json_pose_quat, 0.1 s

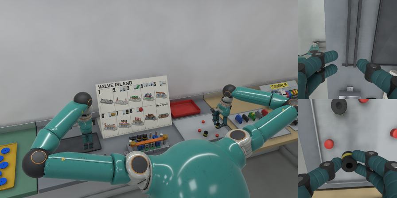R 393 -384 65, 3 0 -100, 100 2 3, 14, tips 0 -16 145, 12 15 146, -12 17 146. L 362 365 154, 0 0 -100, 100 0 0, 28, tips 0 23 145, 12 -22 147, -12 -23 147. Base. Camera -485 438 982, 76 -32 -57, -35 -94 7
{"right": {"position": [0.393, -0.384, 0.065], "rotation": [0.011, 0.701, 0.713, 0.013], "gripper": 0.014, "thumb": [0.000, -0.016, 0.145], "index": [0.012, 0.015, 0.146], "middle": [-0.012, 0.017, 0.146]}, "left": {"position": [0.362, 0.365, 0.154], "rotation": [0.000, 0.705, 0.709, 0.000], "gripper": 0.028, "thumb": [0.000, 0.023, 0.145], "index": [0.012, -0.022, 0.147], "middle": [-0.012, -0.023, 0.147]}, "base": [0.000, 0.000, 0.000]}

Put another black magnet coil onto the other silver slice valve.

{"right": {"position": [0.392, -0.363, 0.078], "gripper": 0.000, "thumb": [0.000, -0.006, 0.142], "index": [0.012, 0.008, 0.144], "middle": [-0.012, 0.008, 0.143]}, "left": {"gripper": 0.029, "thumb": [0.000, 0.022, 0.145]}}
